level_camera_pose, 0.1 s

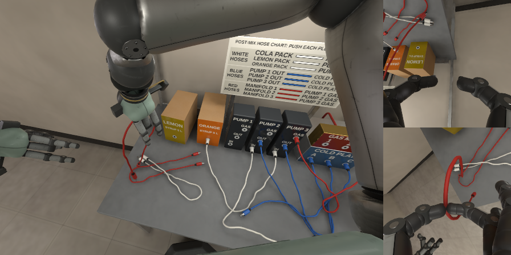R -166 336 336, -28 90 34, 69 43 -58, 0, tips 0 -11 129, 23 78 145, 0 7 132, -23 78 145. L -437 406 307, 32 74 59, -88 1 47, 26, tips 0 23 129, 23 -102 129, 0 -21 130, -23 -103 129. Base. Camera 737, 0 74 67, 100 0 0
R458584334472590534569543442000t500500500i500500500m500500500r500500500 L391602327532574559412501547026t500500500i500500500m500500500r500500500 B500500500

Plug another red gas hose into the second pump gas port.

R454577333468588535571547447000t500510493m500482487 Lr500501500
